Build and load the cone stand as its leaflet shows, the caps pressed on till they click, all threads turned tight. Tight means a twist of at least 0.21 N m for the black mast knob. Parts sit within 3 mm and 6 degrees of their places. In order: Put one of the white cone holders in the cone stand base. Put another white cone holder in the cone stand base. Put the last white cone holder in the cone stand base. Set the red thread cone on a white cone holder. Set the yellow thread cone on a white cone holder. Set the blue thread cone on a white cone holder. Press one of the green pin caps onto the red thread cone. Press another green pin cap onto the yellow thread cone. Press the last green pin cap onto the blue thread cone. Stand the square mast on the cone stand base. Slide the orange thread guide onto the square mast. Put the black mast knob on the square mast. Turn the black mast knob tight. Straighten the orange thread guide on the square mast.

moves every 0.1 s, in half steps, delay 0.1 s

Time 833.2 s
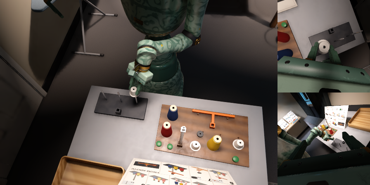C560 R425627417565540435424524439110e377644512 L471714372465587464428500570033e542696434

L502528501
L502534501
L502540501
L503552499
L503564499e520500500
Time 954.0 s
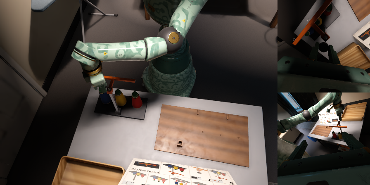C560 R433627456545540420411524462110e413644560 L442686363500600500544500410029e512642381

L500498500500402500500
L500498500499404502500
L502498501499404502500
L502500501499402502500
L502500501500402500500
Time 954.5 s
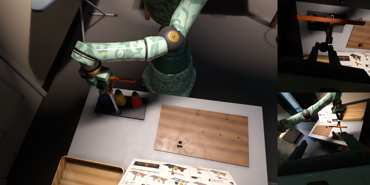C560 R433627456545540420411524462110e413644560 L442685363500600500597500476029e512641380

L500498500500404500500
L503498499497410501500
L508498497497442501500
L515498491500476500500
L525500483
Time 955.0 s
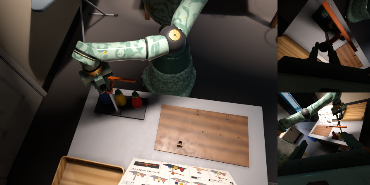C560 R433627456545540420411524462110e413644560 L443685363500600500590500544029e513638379

L533500480
L530500483
L521498487
L511498494
hold
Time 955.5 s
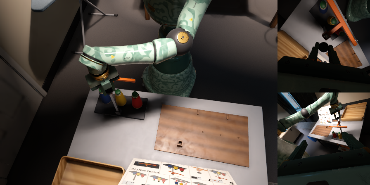C560 R433627456545540420411524462110e413644560 L449686358500600500590500544029e519639376

hold
hold
L498498505
L494498513
L489500524e493508506
L487500529e490510509
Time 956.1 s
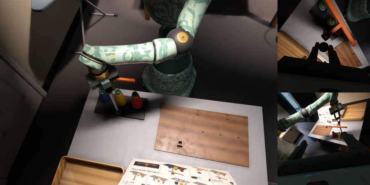C560 R433627456545540420411524462110e413644560 L449685360500600500590500544029e519639376

L489500526
L492500518
L498504510
L500508504
L502514501
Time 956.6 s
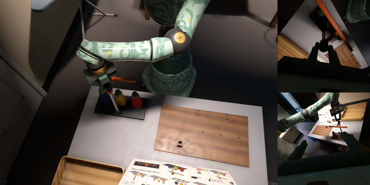C560 R433627456545540420411524462110e413644560 L447686365500600500590500544029e517640377

L500516500
L500514500
L502512501
hold
hold
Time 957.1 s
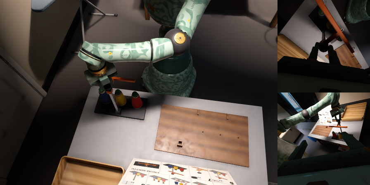C560 R433627456545540420411524462110e413644560 L447688365500600500590500544029e517642377

L503502499
L503492497
L506486485
L511482474
L516488470
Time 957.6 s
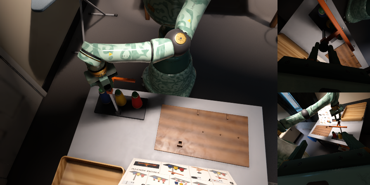C560 R433627456545540420411524462110e413644560 L447686363500600500590500544029e518641377

L514494473
L509498484
hold
hold
hold
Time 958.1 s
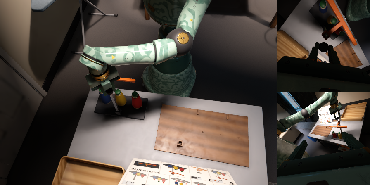C560 R433627456545540420411524462110e413644560 L450685358500600500590500544029e519639376

L500500500
L499500502
L495500511
L491498525
L489498530
L488500527
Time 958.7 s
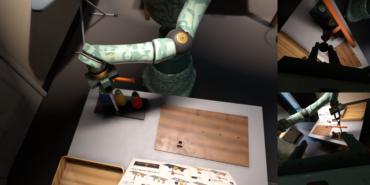C560 R433627456545540420411524462110e413644560 L448685361500600500590500544029e519640376

L492504518
L497508507
L502514501
L503516499
L502514501
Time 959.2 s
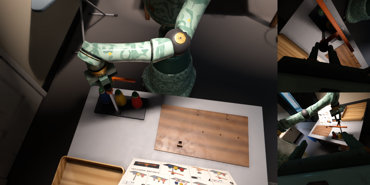C560 R433627456545540420411524462110e413644560 L447688364501600500590499544029e517641377

L500510500
L500506500
hold
hold
hold
hold
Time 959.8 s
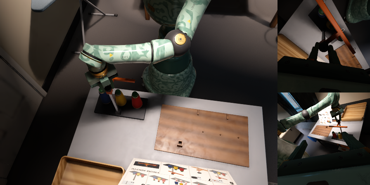C560 R433627456545540420411524462110e413644560 L447690364500600500590500544029e518642377

hold
L504498502
hold
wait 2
L501500503501544498500
L501502503502588496500
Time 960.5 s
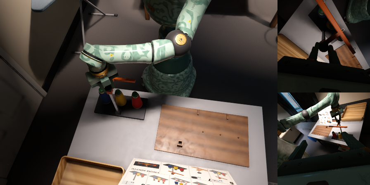C560 R433627456545540420411524462110e413644560 L447690364500600500591500542029e518642377

L501502503503608497500
L502502501503610497500
L502502501503612497500
L502502501503612499500e496518509
L501502503503610499500
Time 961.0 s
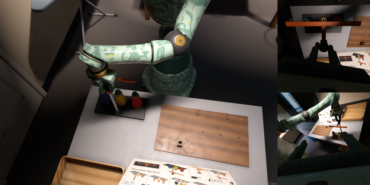C560 R433627456545540420411524462110e413644560 L447690364500600500586500449029e517644378

L501502503503610499500
L501502503503610499500
L501502503503612499500
L498502504503612499500
L498502504504612500500
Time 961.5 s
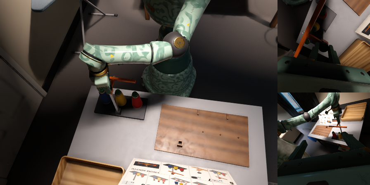C560 R433627456545540420411524462110e413644560 L447690364501600499504499400029e516647380

L501502503504610500500
L501502503504610500500
L501502503504612500500
L500502504505612498500
L500502504503610497500e492514514
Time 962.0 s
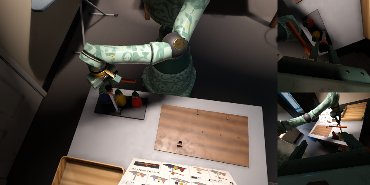C560 R433627456545540420411524462110e413644560 L447690364500600499418500443029e516649381

L501500503503610497500
L501500503503612499500
L501500503503612499500
L501500503503610499500
L502500501503610499500
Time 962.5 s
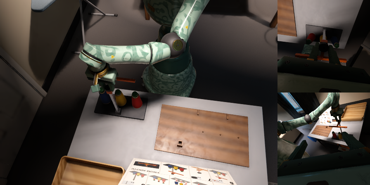C560 R433627456545540420411524462110e413644560 L447690364500600500407500538029e515652384

L500500500503610499500
L499500502503610499500
L499500502504612500500
L501500503504612502500
L501500503504612502500e498514510
